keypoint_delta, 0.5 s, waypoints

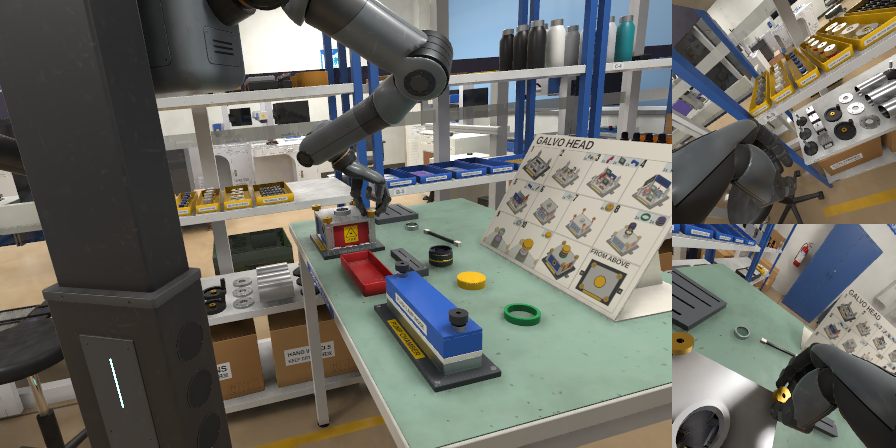R 66 271 1049, -1 100 -1, 100 1 8, 17, tips 17 30 123, 25 65 124, 6 63 124, -14 43 56. L -591 289 1116, 1 100 0, 46 -1 -89, 12, tips 16 -32 123, 25 -61 124, 6 -61 125, -13 -40 67. Base. Camera 377, -2 28 96, 100 8 0

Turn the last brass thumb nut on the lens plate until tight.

R498500502504500480501499520t500498500i500503500m500503500r500499501 L500501501502499495498499503t500500500i499501500m500500500r500500500 B500500500
